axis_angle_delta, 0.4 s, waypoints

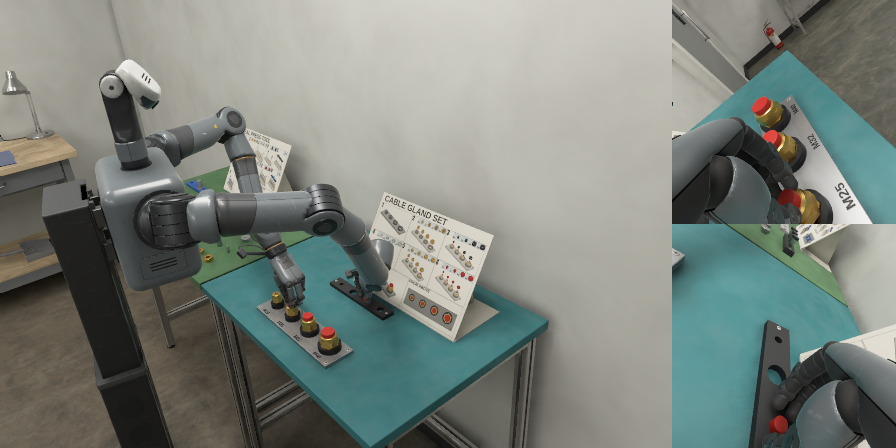R 577 -28 29, 0 0 -100, 16 99 0, 22, tips 17 27 124, 25 66 125, 6 66 125, -13 41 67. L 356 10 72, 1 0 -100, -25 97 0, 11, tips 15 -32 123, 25 -59 124, 6 -59 124, -14 -42 57. Base. Camera -4 -1247 959, 34 82 -45, 90 -43 -9

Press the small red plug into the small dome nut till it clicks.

right position: 0.1 0.0 -0.1; rotation: 0.36 0.93 0.07 0.1; gripper: 2.3; thumb: 0.0 0.0 0.0; index: 0.0 0.0 0.0; middle: 0.0 0.0 0.0; ring: 0.0 0.0 0.0
left position: 0.1 0.1 -1.5; rotation: 0.62 0.71 0.32 0.3; gripper: 0.0; thumb: 0.5 -3.4 -1.6; index: -0.1 1.7 -0.7; middle: 0.0 1.5 -0.7; ring: 0.0 0.1 0.0
base: 0.0 0.0 0.0
